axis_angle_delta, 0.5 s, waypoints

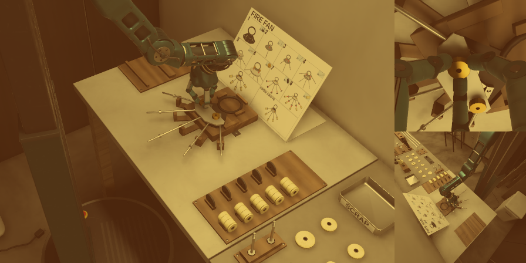R 423 123 65, 0 -1 -100, 84 -54 0, 20, tips 0 -20 151, 15 9 151, -15 9 151. Base. Camera 14 -1200 1324, 20 67 -71, 96 -27 1

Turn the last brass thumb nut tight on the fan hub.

position: -0.1 0.1 0.1; rotation: 0.00 -0.01 -1.00 69.2; gripper: 0.5; thumb: 0.0 1.3 -0.6; index: -1.5 -1.0 -0.9; middle: 1.4 -0.9 -0.8
base: 0.0 0.0 0.0
